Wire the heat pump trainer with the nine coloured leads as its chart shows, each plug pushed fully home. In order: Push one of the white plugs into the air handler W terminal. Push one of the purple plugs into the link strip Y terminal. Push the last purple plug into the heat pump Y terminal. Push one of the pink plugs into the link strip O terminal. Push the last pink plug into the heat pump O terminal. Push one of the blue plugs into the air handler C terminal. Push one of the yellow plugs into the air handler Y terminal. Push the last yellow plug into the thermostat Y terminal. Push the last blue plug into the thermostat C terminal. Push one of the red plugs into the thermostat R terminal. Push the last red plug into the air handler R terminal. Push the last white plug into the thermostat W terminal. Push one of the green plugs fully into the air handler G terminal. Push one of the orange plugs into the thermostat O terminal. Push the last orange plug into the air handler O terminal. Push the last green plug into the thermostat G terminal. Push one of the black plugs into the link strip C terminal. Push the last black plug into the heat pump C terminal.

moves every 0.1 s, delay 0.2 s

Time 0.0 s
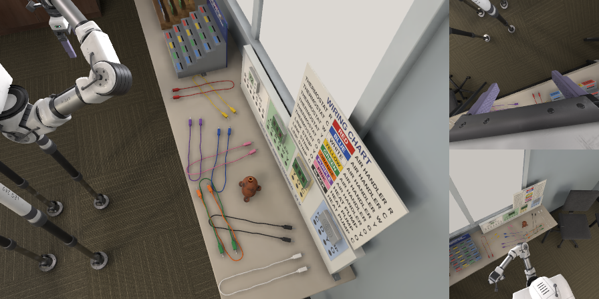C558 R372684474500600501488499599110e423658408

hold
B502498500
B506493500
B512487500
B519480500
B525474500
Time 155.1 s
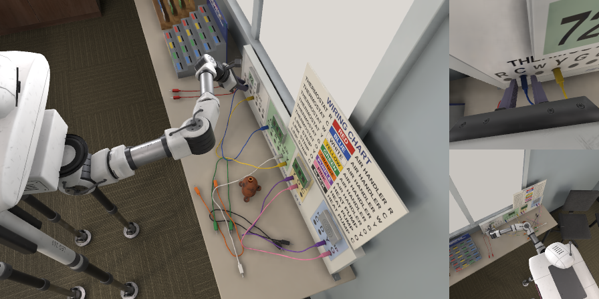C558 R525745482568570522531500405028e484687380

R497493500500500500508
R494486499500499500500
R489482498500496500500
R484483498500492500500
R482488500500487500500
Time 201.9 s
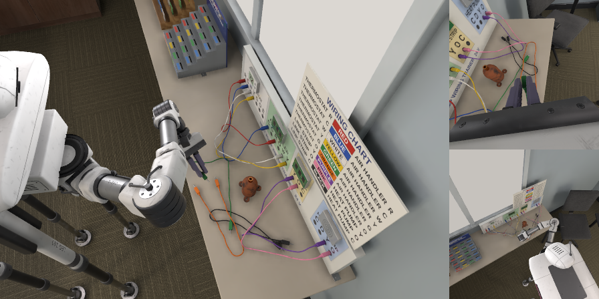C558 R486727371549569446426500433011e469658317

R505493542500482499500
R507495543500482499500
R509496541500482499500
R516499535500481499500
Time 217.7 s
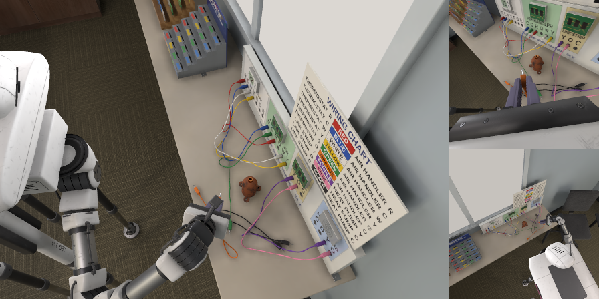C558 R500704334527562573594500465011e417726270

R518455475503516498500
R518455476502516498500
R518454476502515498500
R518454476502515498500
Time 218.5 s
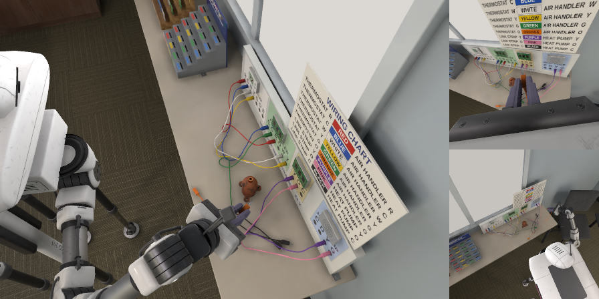C558 R515664313560556557568501427011e418697266

R519452508501516497500
R519452512501515497500
R518452512501514497500e514459516
R516453511501513498500e513462518
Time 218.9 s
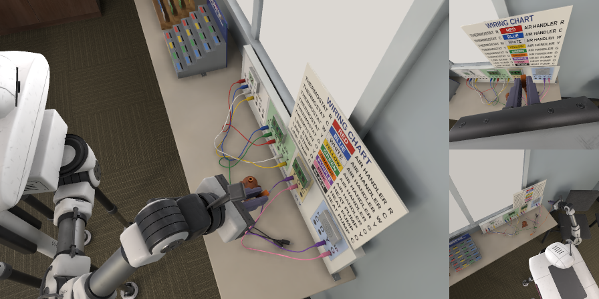C558 R524643314574553542550500413011e421679269

R512455509501510498500e510463519
R507458506501507498500e509468518
R503465503e512480515
R501474500e515490512
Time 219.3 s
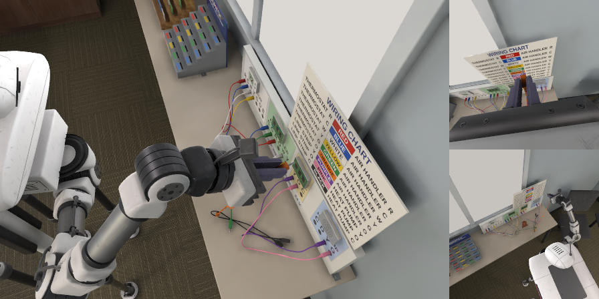C558 R529625318581551531535500406011e426662277

R501485500e511495508
R500493500e504497504
Re501498501
hold
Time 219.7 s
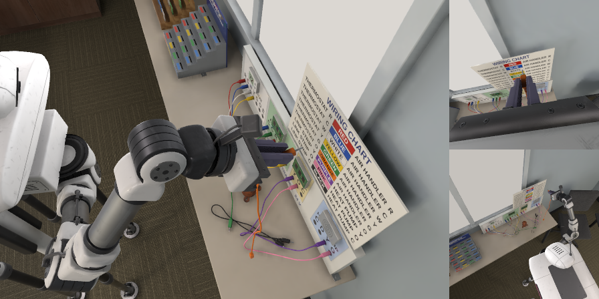C558 R530613319582550529533500406011e432656283

hold
hold
hold
hold
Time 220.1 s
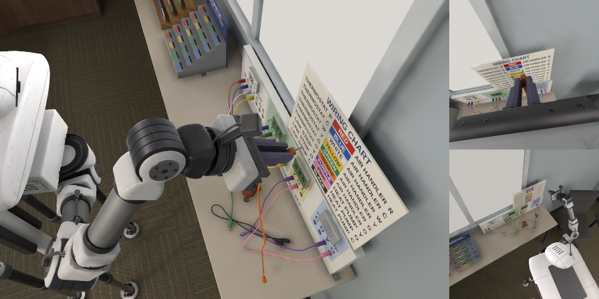C558 R530613319582550528533500405011e432655283

hold
hold
hold
hold
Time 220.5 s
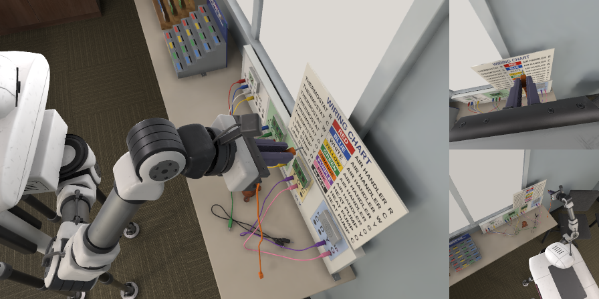C558 R530613319582550529533500405011e432655283

hold
hold
hold
hold
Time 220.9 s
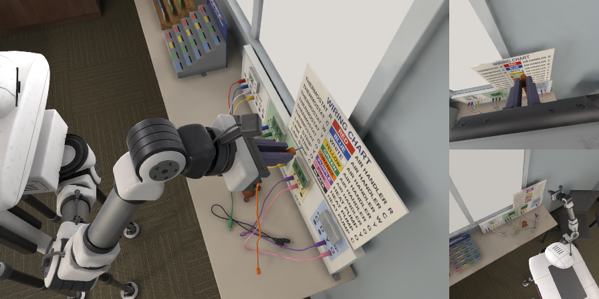C558 R530613319582550529533500405011e432655283

hold
hold
hold
hold
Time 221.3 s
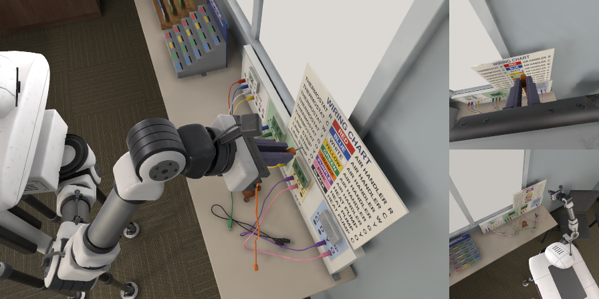C558 R530613319582550529533500405011e432655283

hold
hold
hold
hold
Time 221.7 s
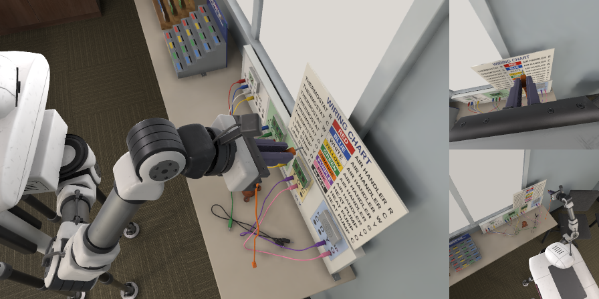C558 R530613319582550529533500405011e432655283

hold
hold
hold
hold
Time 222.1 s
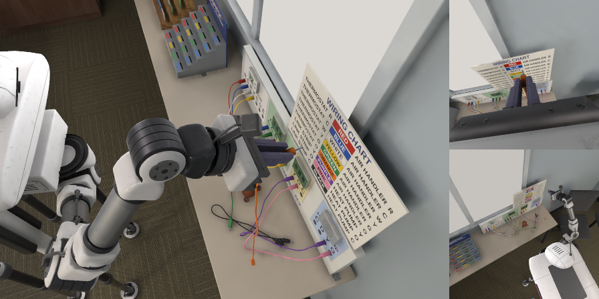C558 R530613319582550529533500405011e432655283

hold
hold
hold
hold
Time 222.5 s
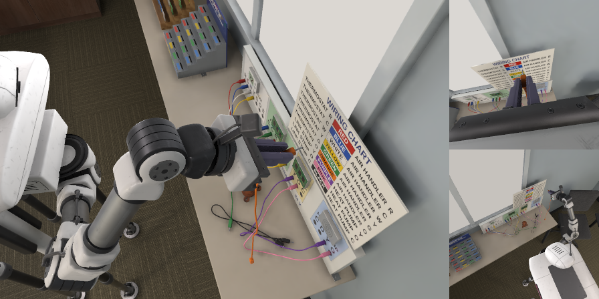C558 R530613319582550529533500405011e432655283

hold
hold
hold
hold
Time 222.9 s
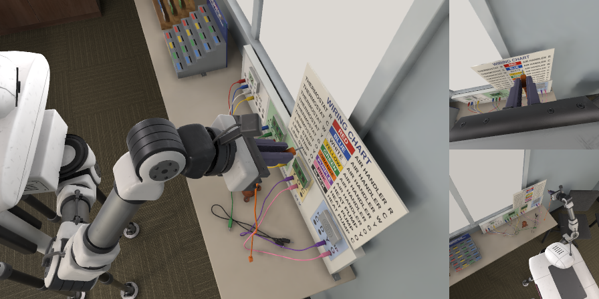C558 R530613319582550529533500405011e432655283

hold
hold
hold
hold
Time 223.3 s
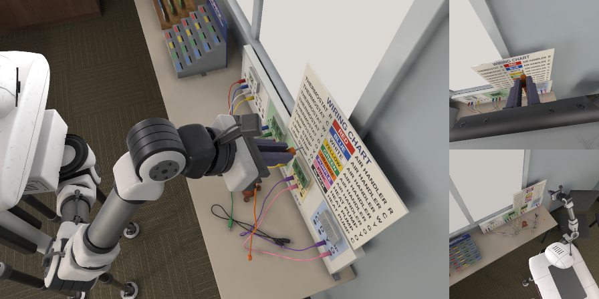C558 R530613319582550529533500405011e432655283

hold
hold
hold
hold
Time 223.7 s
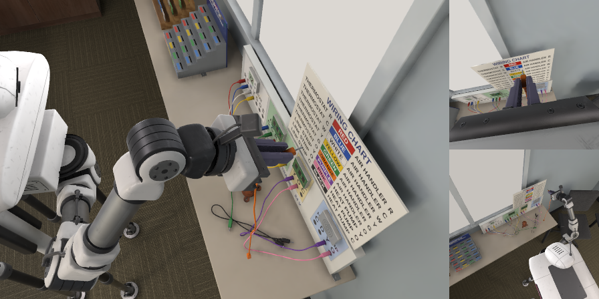C558 R530613319582550529533500405011e432655283

hold
hold
hold
hold
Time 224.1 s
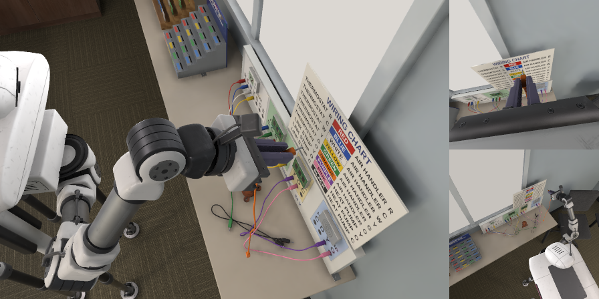C558 R530613319582550529533500405011e432655283

hold
hold
hold
hold
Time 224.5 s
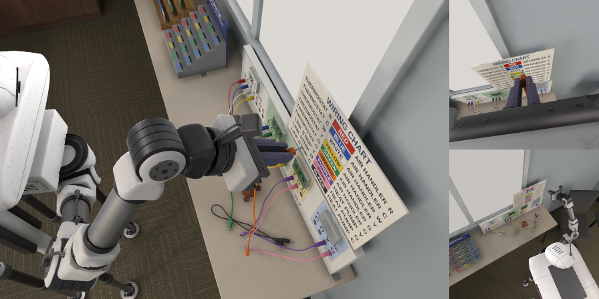C558 R530613319582550529533500405011e432655283

hold
hold
hold
hold
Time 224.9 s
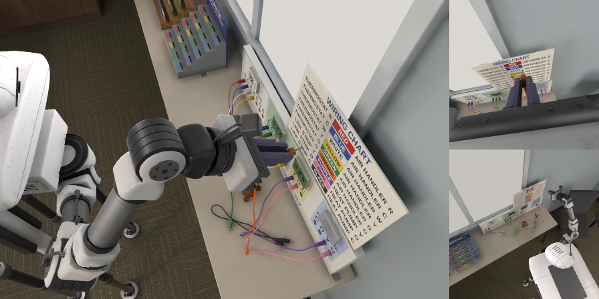C558 R530613319582550529533500405011e432655283

hold
hold
hold
hold
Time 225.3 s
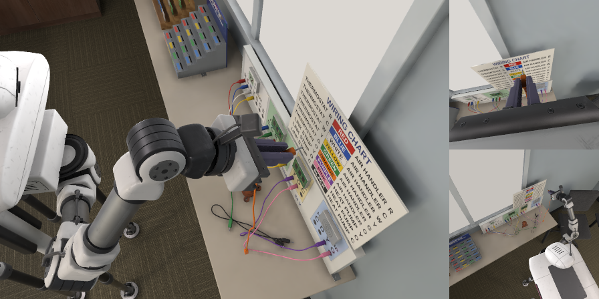C558 R530613319582550529533500405011e432655283

hold
hold
hold
hold
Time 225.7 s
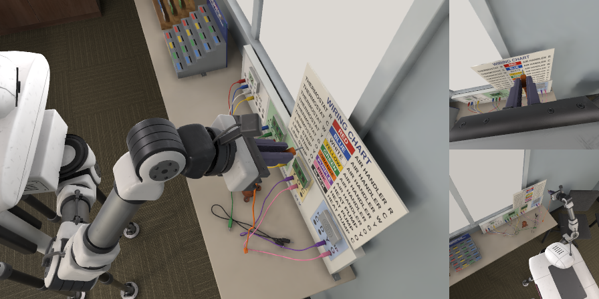C558 R530613319582550529533500405011e432655283

hold
hold
hold
hold
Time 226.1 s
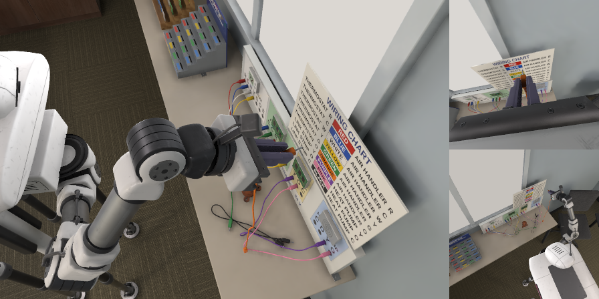C558 R530613319582550529533500405011e432655283

hold
R497500508
R495500516
R493500519499501500500
R493500518
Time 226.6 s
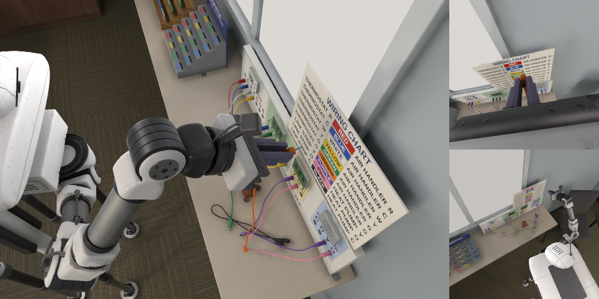C558 R530613320582550529533501405011e431655283

R493500518e506501502
R493500519e512505502
R494500519e509502503
R493500520
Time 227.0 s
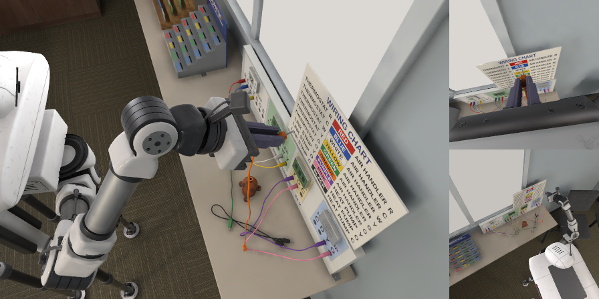C558 R527612328582550527532500405011e431654283

R490500527500499501500e505496505
R488500534e513499507
R487501537e512497509
R487501537e513497510
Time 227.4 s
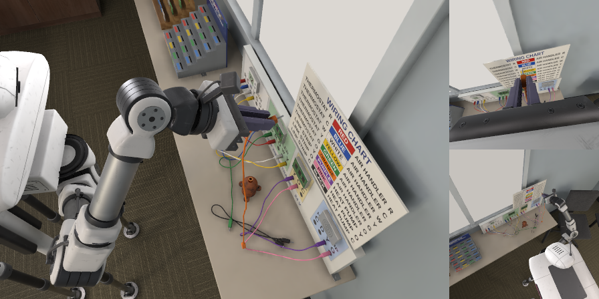C558 R523612338582550528532500405011e434654285

R486500536e517497513
R487499536e515494514
R488500533e517495515
R489500529e516496514
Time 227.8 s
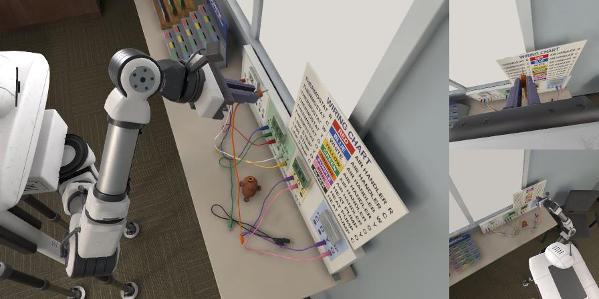C558 R518613352582551528532500405011e441653289

R492500524500500501500e509494512
R493500520e504492510
R493500518
R493500518
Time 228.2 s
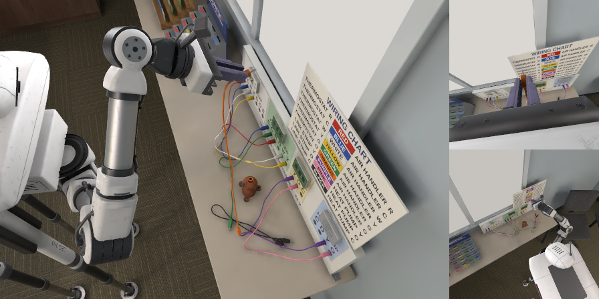C558 R513613367581551528532500405011e446651295

R494500519
R494500518e509496511
R495500515e512500511
R497500510e510502509
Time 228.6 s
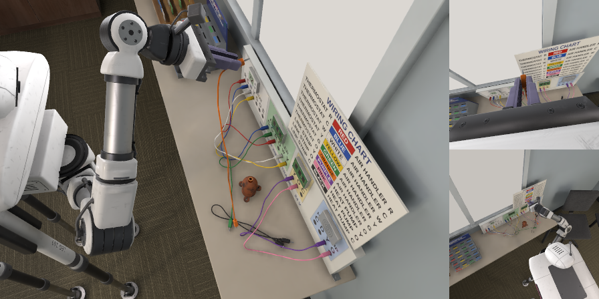C558 R510613375581551528532500405011e447647299

R498500505e506501505
Re502500502
hold
hold
